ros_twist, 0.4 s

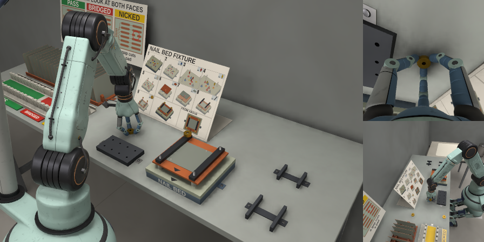R 390 182 16, 1 -1 -100, 99 -12 1, 26, tips 0 -20 147, 19 11 147, -17 10 148. Base. Camera -411 -712 853, 65 51 -56, 60 -80 -4

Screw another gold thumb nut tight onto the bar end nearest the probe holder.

twist: {linear: {x: -0.002, y: -0.005, z: 0.015}, angular: {x: 0.00, y: 0.00, z: 0.07}}
gripper: {position: 0.008}
thumb: {thumb_x: 0.000, thumb_y: 0.047, thumb_z: -0.029}
index: {index_x: -0.058, index_y: -0.033, index_z: -0.040}
middle: {middle_x: 0.058, middle_y: -0.034, middle_z: -0.043}
cmd_vel: {linear: {x: 0.000, y: 0.000}, angular: {z: 0.000}}
